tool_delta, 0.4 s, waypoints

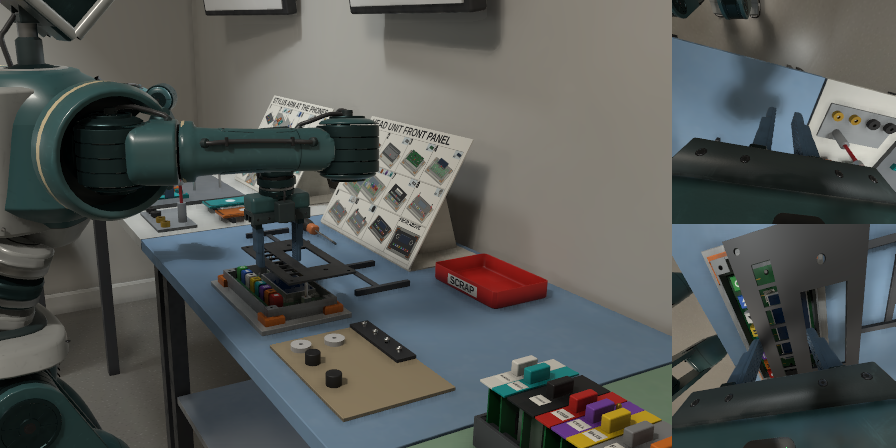R -107 423 1262, 0 100 0, 89 0 46, 61. L -384 377 1599, 0 100 -1, -47 0 88, 23. Base. Camera 507, 0 27 96, 100 0 0

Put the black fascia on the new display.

R500461507500499500491 L500500500 B500500500
